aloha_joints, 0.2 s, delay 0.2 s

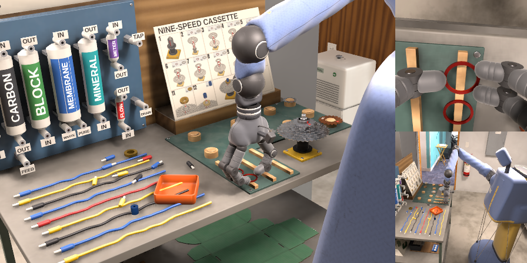R joints 119 47 -125 130 -68 6 90, 582 -255 846, -1 0 -100, 21 98 0, 30, tips 0 -28 158, 15 24 160, -15 25 160. Torso joints 582. Camera -172 675 1521, 65 -64 -41, -72 -69 -5
[2.076, 0.816, -2.190, 2.272, -1.178, 0.111, 1.579, 0.20, 0.000, -0.028, 0.158, 0.015, 0.024, 0.160, -0.015, 0.025, 0.160, 0.582]

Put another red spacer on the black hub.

[2.185, 0.885, -2.188, 2.278, -1.241, 0.209, 1.516, 0.10, 0.000, -0.025, 0.157, 0.015, 0.022, 0.160, -0.015, 0.022, 0.160, 0.581]
